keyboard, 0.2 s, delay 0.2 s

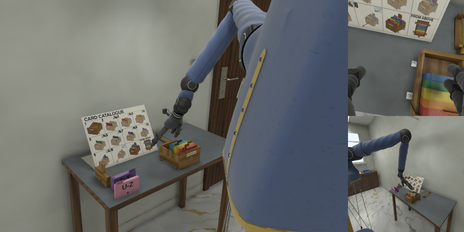R -23 613 1363, -33 87 35, 66 -5 75, 147, tips 0 -85 177, 15 84 178, -15 84 178. Base. Camera 788, 2 33 94, 100 -5 0

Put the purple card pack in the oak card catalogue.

> a32 f1 s37 x1
